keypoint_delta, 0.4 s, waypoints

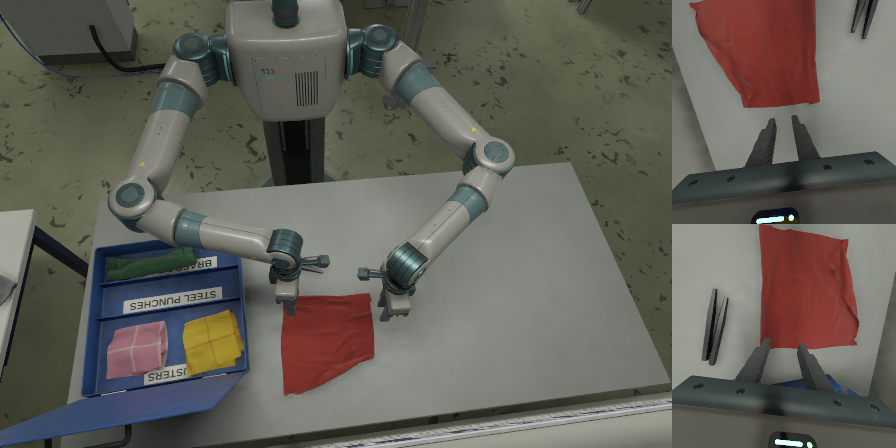R -75 1075 311, 2 99 -17, -6 -17 -98, 51. L 166 1077 290, -6 99 -13, -8 13 99, 29. Base. Camera 2045, 3 89 45, 100 -4 0

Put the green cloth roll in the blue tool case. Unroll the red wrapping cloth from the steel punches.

R503508587502496531486512521 L513499531495496528493508528 B500500500
